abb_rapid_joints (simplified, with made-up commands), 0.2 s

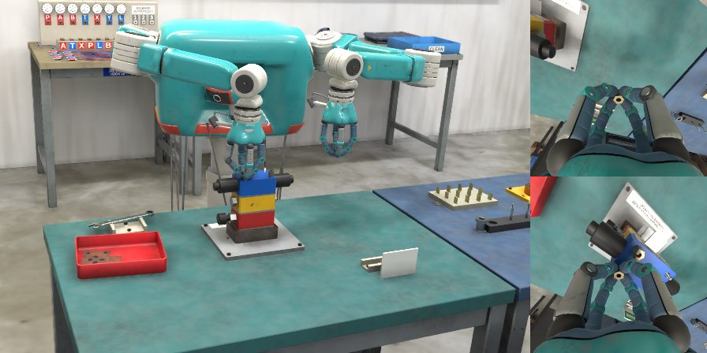R joints 96 25 -83 71 -81 84 149, 510 -38 179, 0 -1 -100, -8 100 -1, 9, tips 0 -11 123, 11 0 123, 0 11 123, -10 0 123. L joints 78 54 -62 106 93 -97 59, 440 201 206, -2 2 -100, -99 15 2, 8, tips 0 11 122, 11 0 123, 0 -10 123, -11 0 122. Torso joints 470. Base. Camera 1977 -307 707, -92 20 -34, 19 98 5
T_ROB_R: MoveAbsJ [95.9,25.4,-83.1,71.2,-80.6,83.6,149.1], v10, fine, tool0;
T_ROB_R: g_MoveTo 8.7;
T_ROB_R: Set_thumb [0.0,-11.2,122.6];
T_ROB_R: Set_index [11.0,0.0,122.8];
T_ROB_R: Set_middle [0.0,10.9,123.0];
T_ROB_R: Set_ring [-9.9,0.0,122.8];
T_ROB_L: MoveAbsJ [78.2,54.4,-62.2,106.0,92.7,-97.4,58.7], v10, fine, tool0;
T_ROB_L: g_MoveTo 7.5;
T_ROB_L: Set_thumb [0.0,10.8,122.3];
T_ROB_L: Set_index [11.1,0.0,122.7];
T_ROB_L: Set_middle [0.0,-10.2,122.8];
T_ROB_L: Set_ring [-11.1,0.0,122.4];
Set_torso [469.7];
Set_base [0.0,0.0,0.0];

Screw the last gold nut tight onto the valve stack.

T_ROB_R: MoveAbsJ [96.4,25.4,-83.8,70.9,-79.6,83.3,166.7], v20, fine, tool0;
T_ROB_R: g_MoveTo 0.0;
T_ROB_R: Set_thumb [0.0,-8.2,121.1];
T_ROB_R: Set_index [5.5,0.0,120.3];
T_ROB_R: Set_middle [0.0,5.4,120.5];
T_ROB_R: Set_ring [-4.4,0.0,120.3];
T_ROB_L: g_MoveTo 0.0;
T_ROB_L: Set_thumb [0.0,-2.7,114.3];
T_ROB_L: Set_index [-7.0,4.0,111.6];
T_ROB_L: Set_middle [-1.0,6.1,113.6];
T_ROB_L: Set_ring [7.0,4.0,111.7];
